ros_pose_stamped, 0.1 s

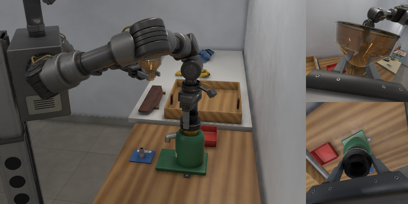R 557 -303 975, -1 0 -100, -67 -74 0, 78. L 505 22 1050, 34 -94 0, -94 -34 0, 50. Base. Camera 134 -1313 1553, 24 88 -42, 96 -28 -2
right_pose: {position: {x: 0.5570, y: -0.3025, z: 0.9748}, orientation: {x: -0.934, y: 0.358, z: 0.004, w: 0.001}}
right_gripper: {position: 0.0775}
left_pose: {position: {x: 0.5054, y: 0.0223, z: 1.0501}, orientation: {x: 0.579, y: -0.406, z: 0.579, w: 0.405}}
left_gripper: {position: 0.0504}
base: {forward: 0.0000, left: 0.0000, turn_left: 0.000}

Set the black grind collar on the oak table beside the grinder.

right_pose: {position: {x: 0.5572, y: -0.3027, z: 0.9762}, orientation: {x: -0.934, y: 0.358, z: 0.004, w: 0.000}}
right_gripper: {position: 0.0664}
left_pose: {position: {x: 0.5052, y: 0.0226, z: 1.0499}, orientation: {x: 0.579, y: -0.406, z: 0.579, w: 0.405}}
left_gripper: {position: 0.0400}
base: {forward: -0.0002, left: 0.0000, turn_left: 0.000}
